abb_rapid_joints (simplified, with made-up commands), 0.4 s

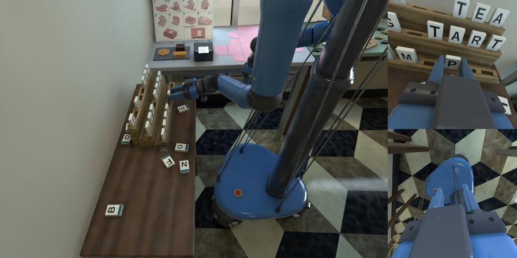R joints -6 -40 114 0 -70 35, 186 -205 804, 7 1 -100, -48 -87 -4, 44. L joints -44 -10 82 -82 -65 103, 468 119 899, 88 39 -25, 41 -91 0, 37. Torso joints 787. Base. Camera 26 763 1489, 32 -60 -73, -91 -42 -5
T_ROB_R: MoveAbsJ [-5.7,-40.0,114.1,0.1,-70.1,34.7], v10, fine, tool0;
T_ROB_R: g_MoveTo 43.7;
T_ROB_L: MoveAbsJ [-43.9,-10.0,82.2,-81.7,-64.9,103.2], v10, fine, tool0;
T_ROB_L: g_MoveTo 36.7;
Set_torso [787.3];
Set_base [0.0,0.0,0.0];

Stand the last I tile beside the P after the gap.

T_ROB_R: MoveAbsJ [-5.5,-40.0,114.1,0.2,-70.1,34.5], v10, fine, tool0;
T_ROB_L: MoveAbsJ [-48.5,-10.3,87.8,-75.3,-73.0,91.2], v80, fine, tool0;
Set_base [0.0,0.1,0.0];
